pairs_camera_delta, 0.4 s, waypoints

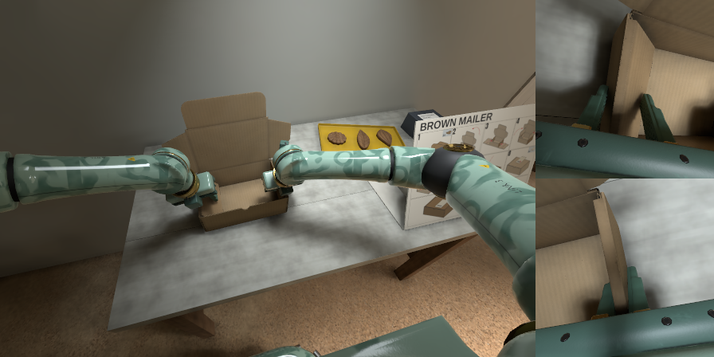R 31 27 682, -12 27 96, 96 -21 17, 9. L -179 61 613, 10 36 93, 96 -28 1, 43. Base. Head -14 49. Camera 553, 0 -66 -75

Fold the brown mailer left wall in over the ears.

R: position x=+1 y=+7 z=+9 rotation rx=-0.1 ry=+0.1 rz=+0.3 grip=-4 | L: position x=-15 y=+9 z=+19 rotation rx=-1.1 ry=-10.5 rz=+4.6 grip=-37 | base forward=+0 left=+0 turn_left=+0.0
